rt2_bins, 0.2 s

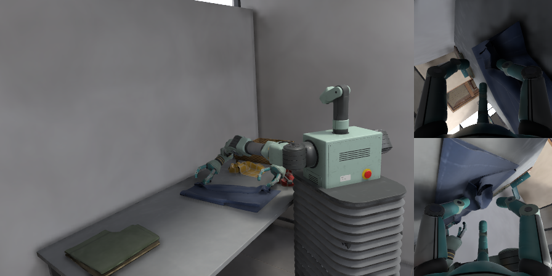R 356 219 836, -26 86 -44, -44 29 85, 56, tips 0 -36 147, 31 18 147, -31 18 147. L 566 526 837, -34 81 -48, 40 -34 -85, 57, tips 0 37 147, 31 -18 147, -32 -18 147. Base. Camera -1071 856 1492, 95 -22 -24, -25 -97 -8

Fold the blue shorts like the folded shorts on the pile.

0 130 125 130 126 128 128 156 128 128 128 128 128 128 128 128 128 130 126 130 126 125 128 155 128 128 128 128 128 128 128 128 128 128 128 128
